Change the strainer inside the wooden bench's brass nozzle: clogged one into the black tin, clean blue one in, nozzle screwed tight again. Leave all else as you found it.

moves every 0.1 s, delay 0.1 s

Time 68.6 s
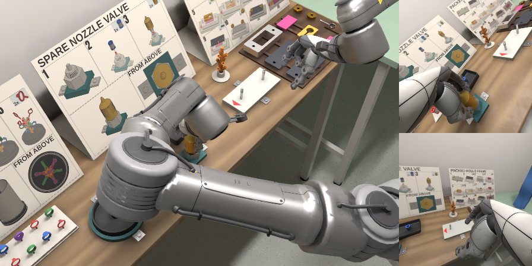C551 R557712464454588492483499598039t512513634i516588635m506547580r489543571e653649492 L497743434500600500546500411033t514475634i527427635m508424636r489453560e481648342

L502499499500468500500t500502500i500496500m500497500
L501499500500456500500t499507500i499492500m499494499r500502504e505499544
L501499500500447500500t499506500m499493499r500503507
L501499501500443501500t499503500i499496500m499496499r500503507
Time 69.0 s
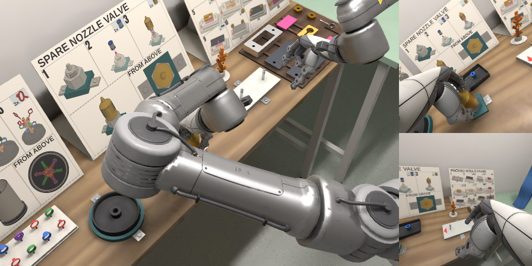C551 R557712464454588493483499598039t512513634i516588635m506547580r489543571e652649492 L497743434501600500583499445042t514479633i527421635m508420635r489454562e481648352

L502499500499442501500m499500500r500501506e514506558
L501499500499443501500t500499501r500501504
L501498500499443501500r500500503
L501499499499443501500r500500502
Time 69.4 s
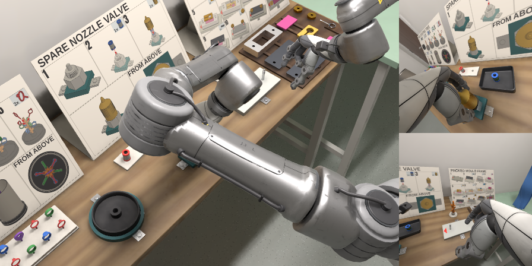C551 R557713464454588492483499598039t512513634i516588635m506547580r489543571e652649492 L497743434501600500597499523046t514480634i526418635m507418635r489457570e485650372

L501500499499443501500e507518528
L500500499499443501500
L500499500500443500500
L500499500500443500500
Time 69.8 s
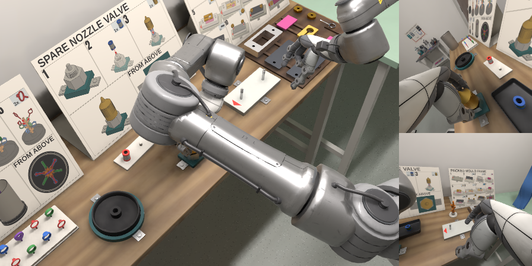C551 R557712464454588493483499598039t512513634i516588635m506547580r489543571e652649492 L498743434500600500550500586045t514480634i526418635m507418635r489456571e488657383

L500499499500443500500e496519501
L500500498500443500500
L500499498500443500500
L500499499500443500500
